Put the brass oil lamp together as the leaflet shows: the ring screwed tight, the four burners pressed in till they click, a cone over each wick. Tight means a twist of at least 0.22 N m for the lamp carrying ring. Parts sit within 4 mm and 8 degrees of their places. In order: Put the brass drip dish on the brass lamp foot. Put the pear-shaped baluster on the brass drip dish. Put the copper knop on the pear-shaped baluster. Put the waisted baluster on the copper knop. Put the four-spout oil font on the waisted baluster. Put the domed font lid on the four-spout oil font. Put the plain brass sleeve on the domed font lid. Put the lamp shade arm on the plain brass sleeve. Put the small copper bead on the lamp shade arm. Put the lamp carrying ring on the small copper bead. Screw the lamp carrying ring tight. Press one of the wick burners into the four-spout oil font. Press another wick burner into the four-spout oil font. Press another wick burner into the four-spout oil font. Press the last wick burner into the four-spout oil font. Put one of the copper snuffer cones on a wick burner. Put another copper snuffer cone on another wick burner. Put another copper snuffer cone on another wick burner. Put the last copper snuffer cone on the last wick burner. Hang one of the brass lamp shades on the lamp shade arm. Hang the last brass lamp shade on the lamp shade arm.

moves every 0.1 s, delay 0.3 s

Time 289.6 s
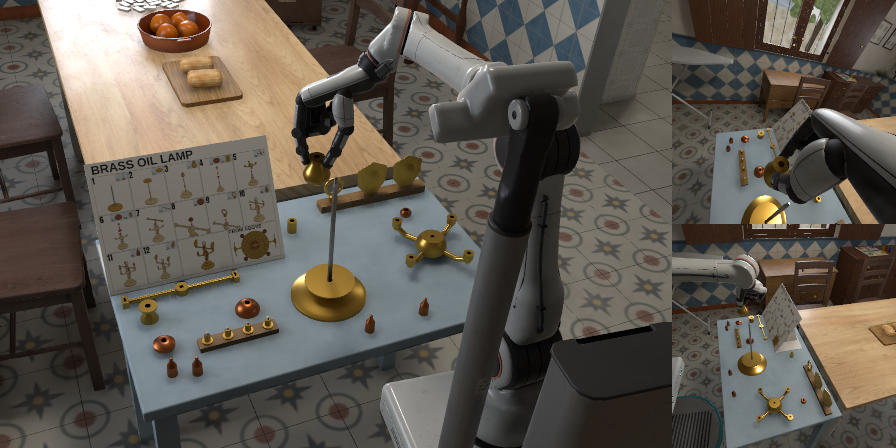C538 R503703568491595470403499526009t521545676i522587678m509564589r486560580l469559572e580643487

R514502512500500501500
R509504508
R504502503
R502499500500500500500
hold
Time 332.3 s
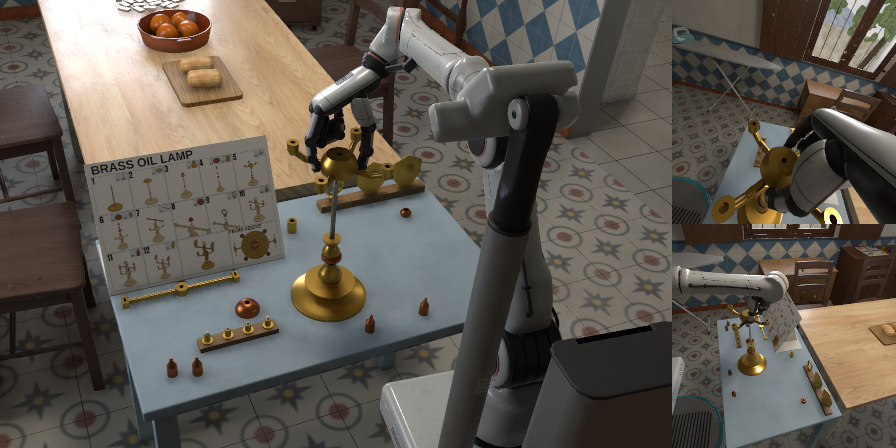C538 R513711576505594467401499483047t521520677i521612678m509564589r486560580l469559572e574652510

R501504500
R501497500
hold
hold
hold
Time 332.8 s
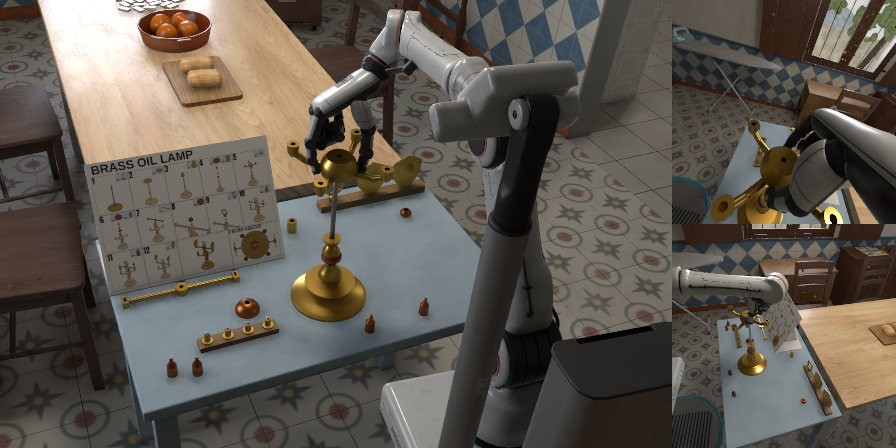C538 R513713576505594467401499483047t522520676i521612678m509564589r486560580l469559572e574652510

hold
hold
R500492502
R499488505500499501500
R497490511
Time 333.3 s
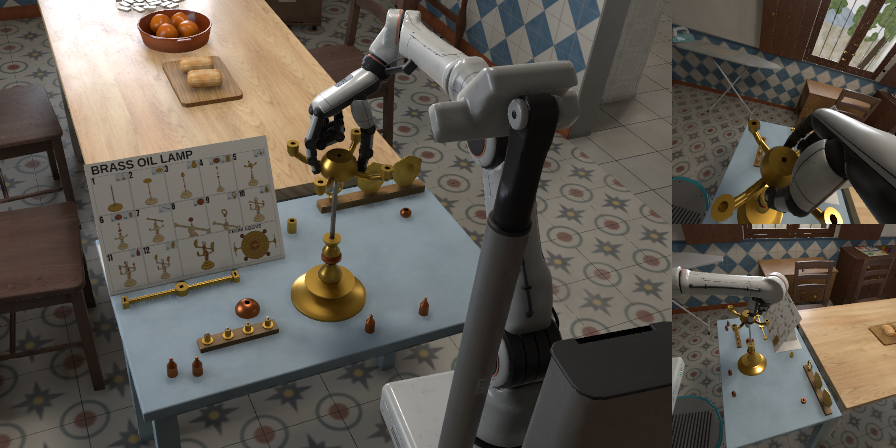C538 R513712576505594467401499483047t521520676i521612678m509564589r486560580l469559572e574652510

R496496517
R495498520
R495498518500499501500
R497497513
R498497509
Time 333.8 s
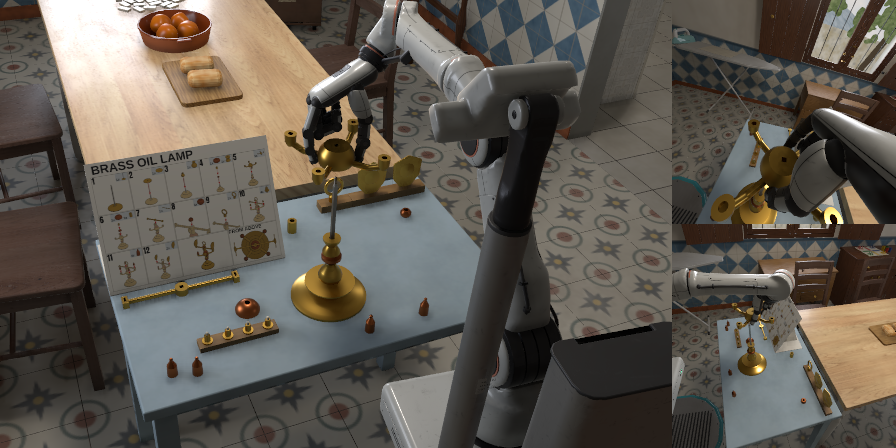C538 R511709582504594467402498483047t521520676i521612678m509564589r486560580l469559572e572655515

R500497504
R501498501
hold
hold
hold
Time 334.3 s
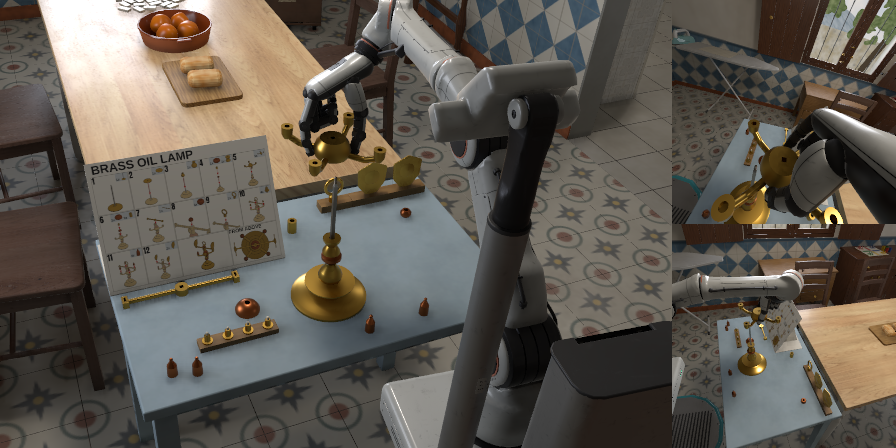C538 R509709588504594467402498482047t521520676i521612678m509564589r486560580l469559572e570661523

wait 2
R503498491
R505498483
R506497476
R506497476
R505500480500500499500
R504502488
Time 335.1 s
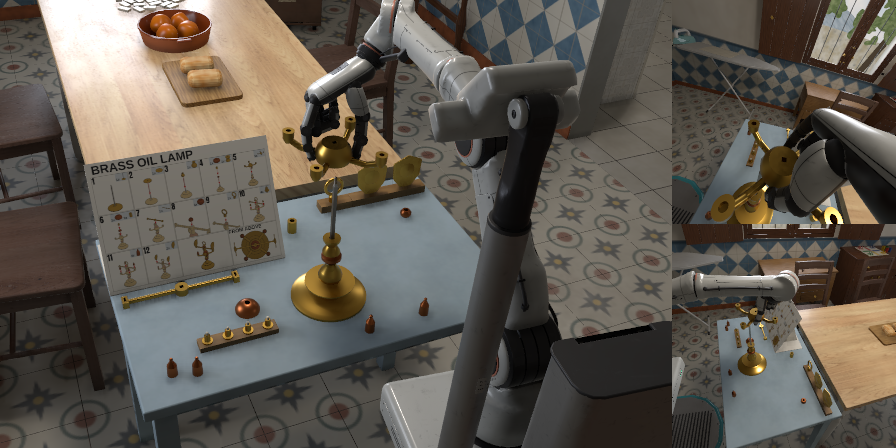C538 R510710583504594467402498482047t521520676i521612678m509564589r486560580l469559572e571658519

R503501494
hold
hold
hold
hold
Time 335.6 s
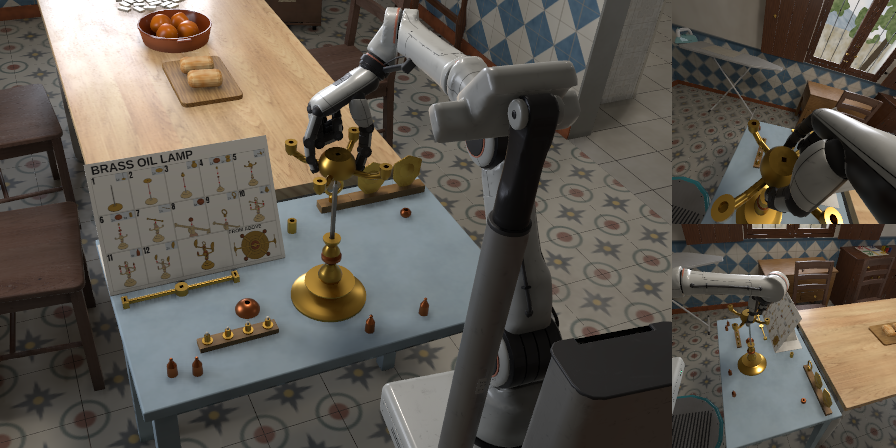C538 R512711576505594467402498482047t521520676i521612678m509564589r486560580l469559572e573653510

R501499499
R501501499
R501503499
R501503499
R501502499
R501502499
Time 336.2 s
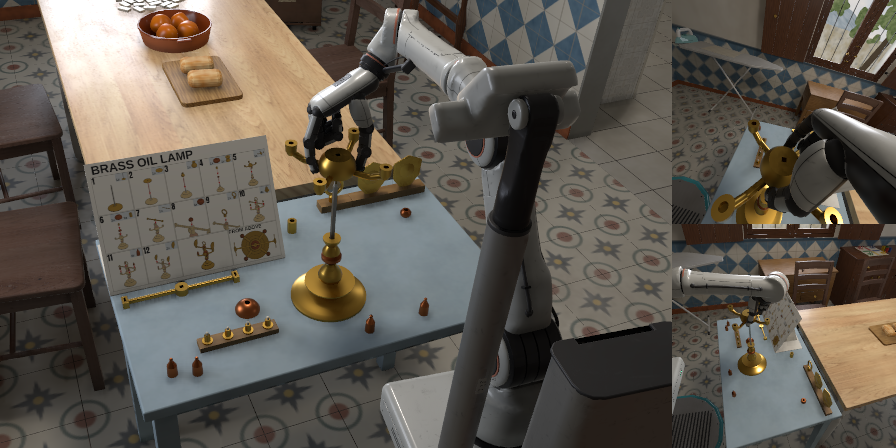C538 R512712576505594467402499482047t521520676i521612678m509564589r486560580l469559572e573653510

R501502500
R501502500
R501502499
R501502499
R501502499
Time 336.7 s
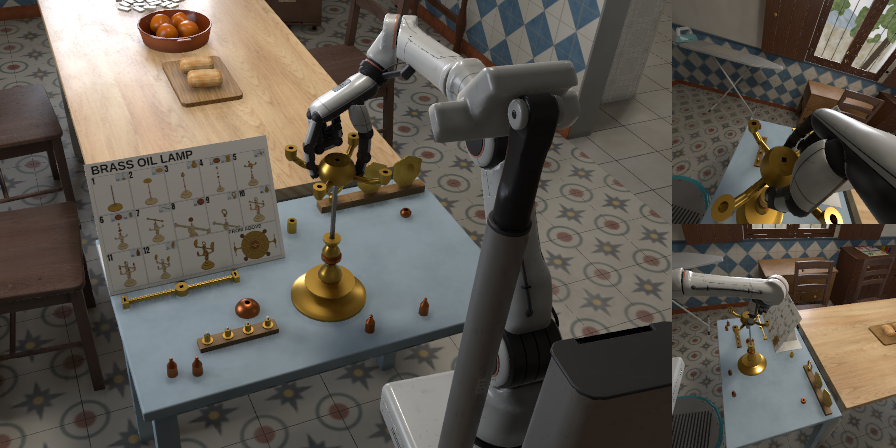C538 R512715576505594467402499482047t521520676i521612678m509564589r486560580l469559572e573653511

R501502499
R501502499
R501502499
hold
hold
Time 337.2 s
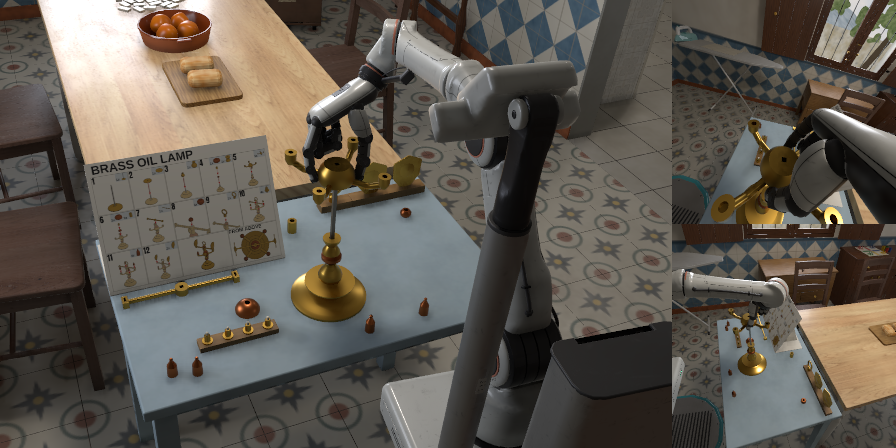C538 R512718576505594467402498482047t521520676i521612678m509564589r486560580l469559572e573653511

hold
R502507500
R502519500500501500500
R502531500
R502538499
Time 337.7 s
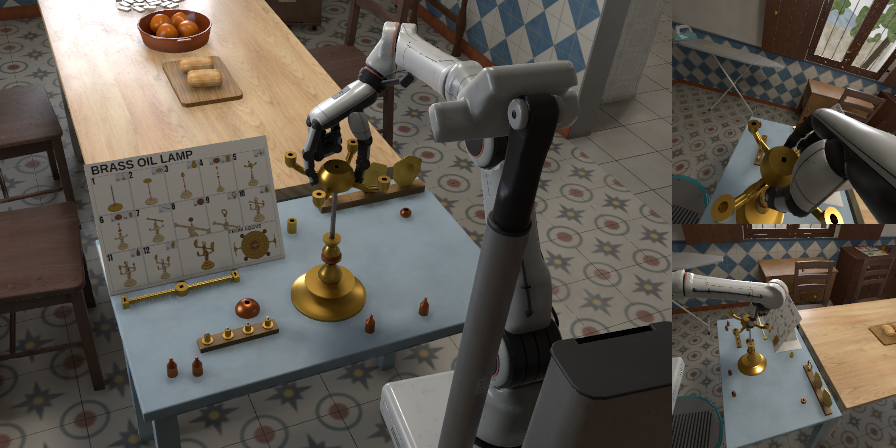C538 R512719576505594467402499482047t521520676i521612678m509564589r486560580l469559572e573653511

R502542499500500501500
R502542499
R502536499
R502529499
R502519499
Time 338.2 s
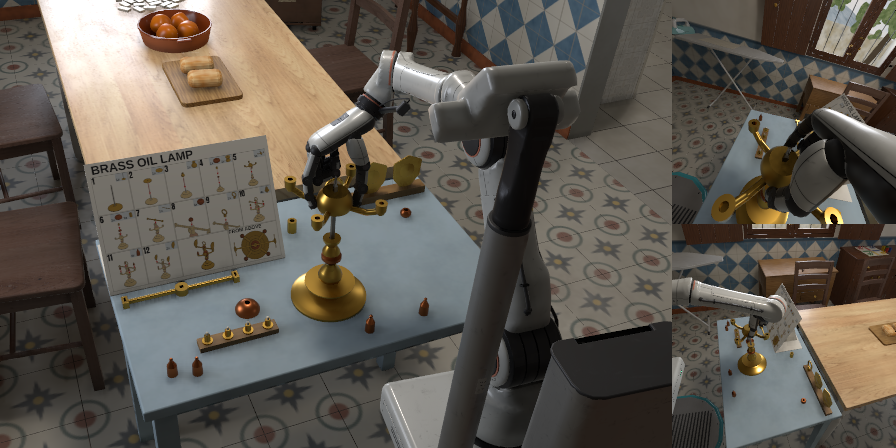C538 R512737576504594466402498482046t521520676i521612678m509564589r486560580l469559572e573654513

R502512499
R502506499
R502503499t504525497r500501499
hold
hold
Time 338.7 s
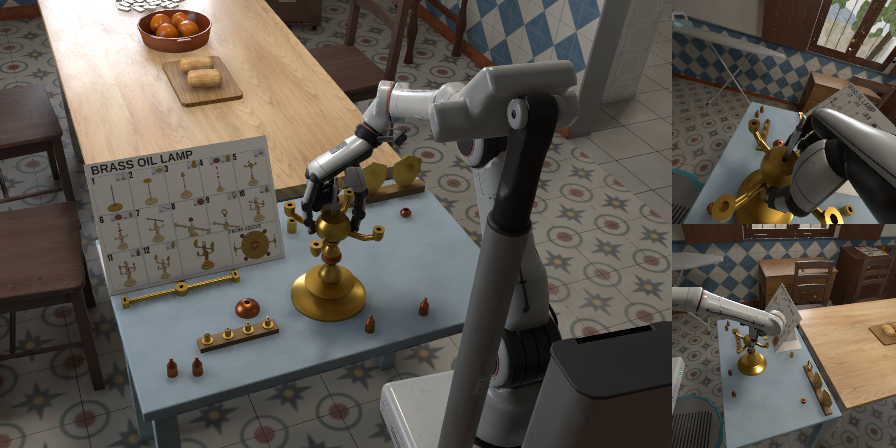C538 R512752576504594466402498482046t521521676i521612678m509564589r486560580l469559572e571657517

R502500499t502519497i502480497
R502499499t500506500i500493500
Rt499500500i500501500
R501497500t499499500i500501500
R500492505t500498500i501501500
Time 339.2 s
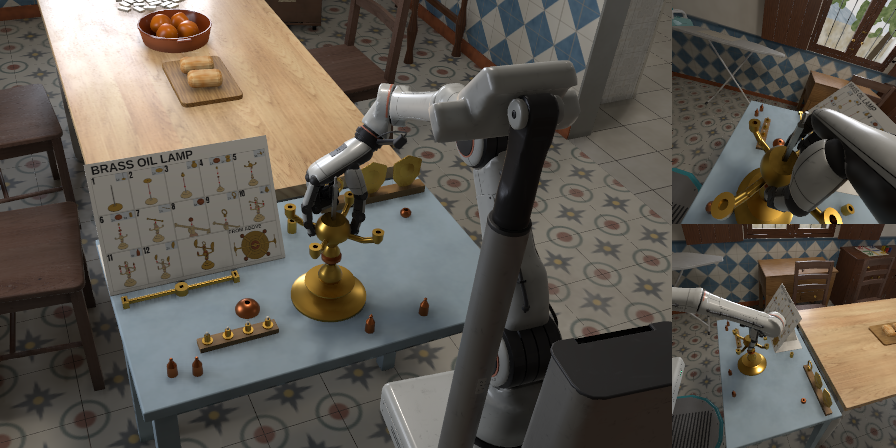C538 R512753576504594467402498482047t522520677i520613678m509564589r486561579l469559572e571657517

R499485511t500498500i500501500
R498479514t500494500i500504500m500499502r500499502l500499502
R498475514t500492500i500506500m500499508
R499477509t500494500m500497511r500497508l501498507
R500482504t500498500m500499510r500498506l501498505
R501490500m500500507
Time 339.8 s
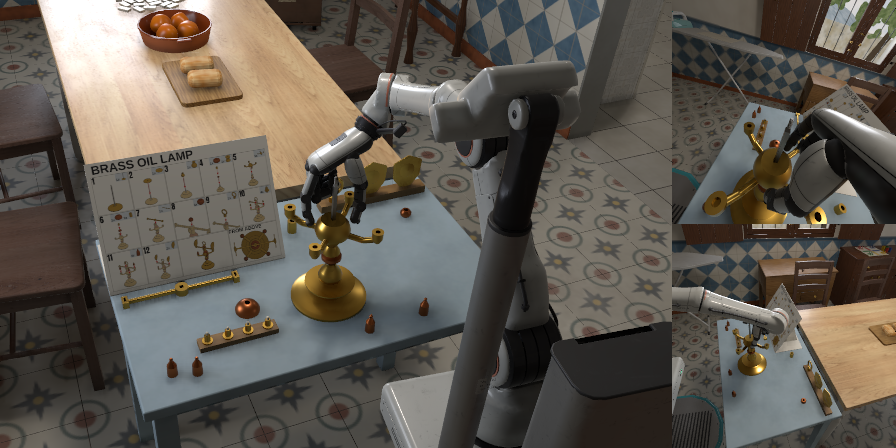C538 R511747581504594467402498482053t521516677i521617678m509564590r486560580l469559573e571658519

Rm500501504r500500503l501498504
Rm500500503
Rr500500503l501499503
Rr500500503l500500502
Rt500497500i500504500r500499502
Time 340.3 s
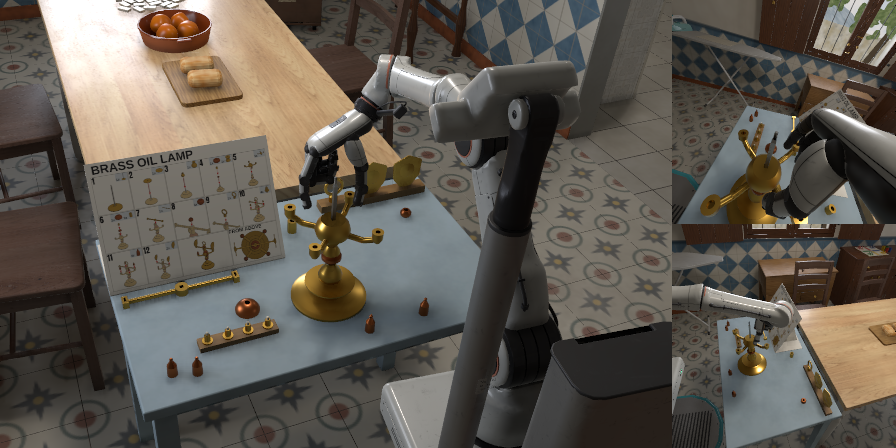C538 R511740583504594467402498482059t521511677i521622678m509562604r486558588l469556580e571659520

Rt500489501i500513501r500499502
Rt500480500i501521499
Rt501481499i501520498r500500502l501501501
Rt500485498
Ri500505499
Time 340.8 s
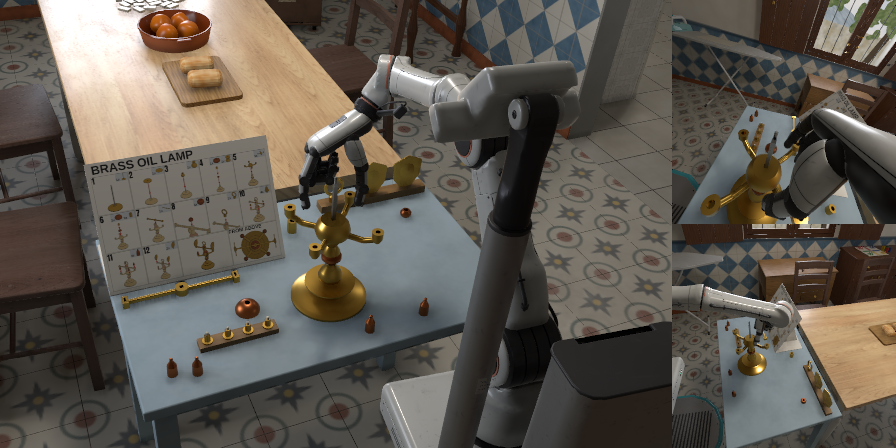C538 R511740583504594467402498482067t521506677i521628679m509562605r486557592l469555584e571659520

hold
hold
R494495508499504500500t500507502i500498501
R485490517499507500500t500512502i500492502
R477485527499511500500t500514502i500488502
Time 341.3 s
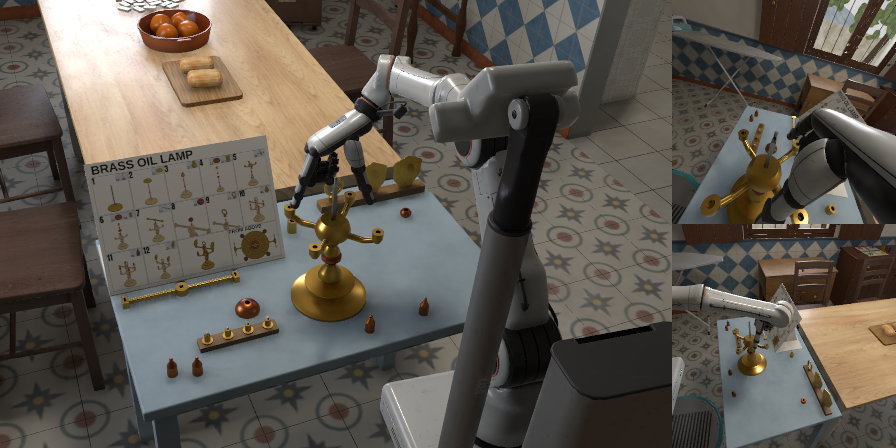C538 R511740583504594467402498482100t521484675i522648676m509562605r486557594l470556585e571659520

R472482532499514500500t500510500i500490500
R468480536499516500500i499496498
R465480537500517500500i500498498
R464481535500518501500t500502498i500495499
R463482531501519502500t500508500i500489500
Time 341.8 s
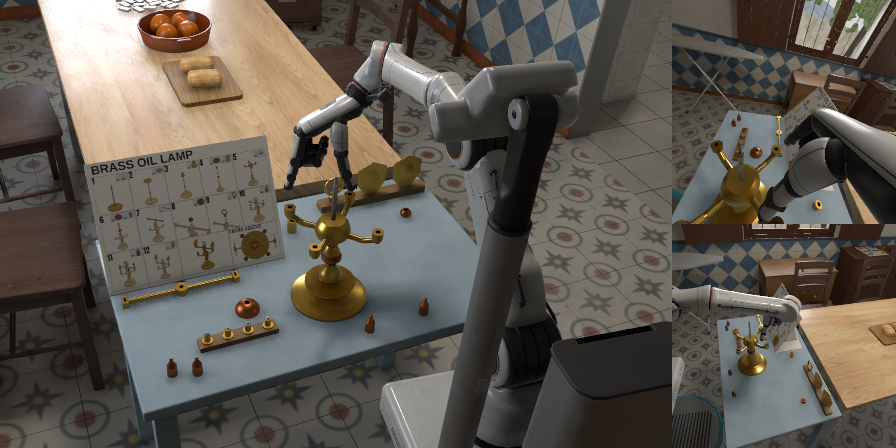C538 R502734594499593464400498498077t521499679i522633680m509562605r486557594l470556585e568665526

R461484525502520501500t500513500i500489500
R460486517502520501500t500512500i500489500
R460489509503520501500t500511500i500489494
R461492502504520501500t500509496i500489488
R461495494504520500500t500510490i500494491
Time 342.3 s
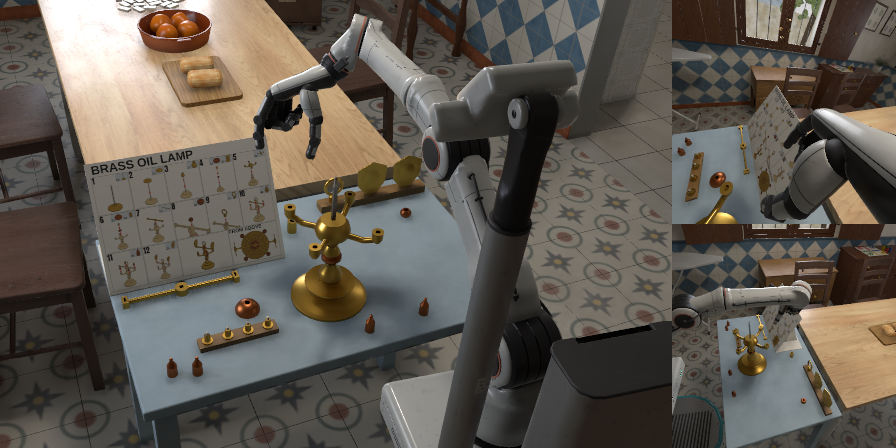C538 R482724613488593464405500531061t521509677i521621678m509562605r486557594l470556585e561677535

R462499487504520500500t501510483i501496491
R461503479505520499500t501507491i500499500
R462505473505519498500t501511493i502486492
R464507467505518498500t501507493i501492493
R466509463504517497500t501499496i501500493
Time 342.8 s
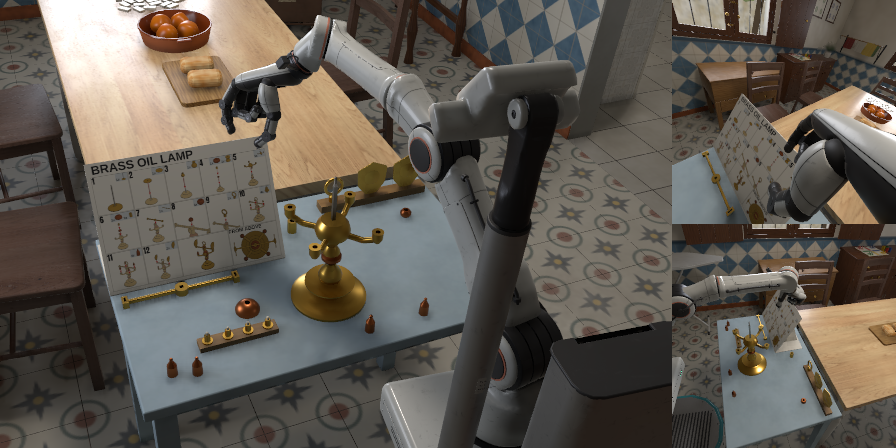C538 R459722614478594473422500563035t522527666i522606666m509562605r486557594l470556585e554670525

R469511461504516497500t499493500i499508500
R471513460504517497500t499494502
R475516460503517497500
R481518462502517497500
R487523462501518497500
